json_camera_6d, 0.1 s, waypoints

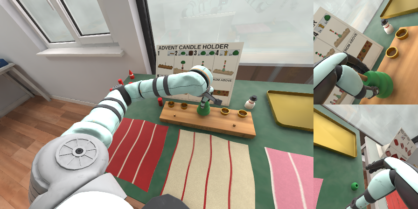R 674 152 189, 17 68 72, 82 -50 28, 81, tips 13 -10 103, 18 89 104, 3 90 105. L 217 -7 520, 15 68 72, -63 62 -46, 35, tips 13 -14 105, 17 -62 106, 4 -63 105. Base. Head 42 36. Camera 509, -16 -68 -72
{"right": {"position": [0.674, 0.152, 0.189], "rotation": [-0.549, -0.541, 0.638, 0.820, -0.499, 0.282], "gripper": 0.081, "thumb": [0.013, -0.010, 0.103], "index": [0.018, 0.089, 0.104], "middle": [0.003, 0.090, 0.105]}, "left": {"position": [0.217, -0.007, 0.520], "rotation": [0.764, 0.383, -0.519, -0.628, 0.624, -0.465], "gripper": 0.035, "thumb": [0.013, -0.014, 0.105], "index": [0.017, -0.062, 0.106], "middle": [0.004, -0.063, 0.105]}, "base": [0.000, 0.000, 0.000], "head": [0.732, 0.630]}

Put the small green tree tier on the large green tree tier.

{"right": {"position": [0.674, 0.152, 0.189], "rotation": [-0.558, -0.539, 0.631, 0.814, -0.503, 0.291], "gripper": 0.081, "thumb": [0.013, -0.010, 0.103], "index": [0.018, 0.089, 0.104], "middle": [0.003, 0.090, 0.105]}, "left": {"position": [0.217, -0.005, 0.522], "rotation": [0.764, 0.383, -0.519, -0.628, 0.624, -0.464], "gripper": 0.021, "thumb": [0.013, -0.029, 0.102], "index": [0.016, -0.053, 0.104], "middle": [0.004, -0.057, 0.104]}, "base": [0.000, 0.000, 0.000], "head": [0.732, 0.630]}
